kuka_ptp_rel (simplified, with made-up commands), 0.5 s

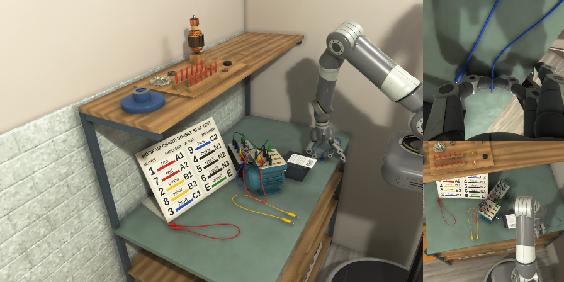R joints 4 48 -28 118 31 31 91, 433 -226 8, -10 -4 -99, -93 -36 11, 3, tips 0 -16 159, 30 95 176, 0 10 161, -30 94 176. Torso joints 848. Base. Camera 160 1200 910, 47 -73 -49, -86 -51 -6

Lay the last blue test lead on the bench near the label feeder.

GRIP(7.6)
SET_thumb({thumb_x 0.0, thumb_y -19.5, thumb_z 10.4})
SET_middle({middle_x 0.0, middle_y 29.2, middle_z 19.6})
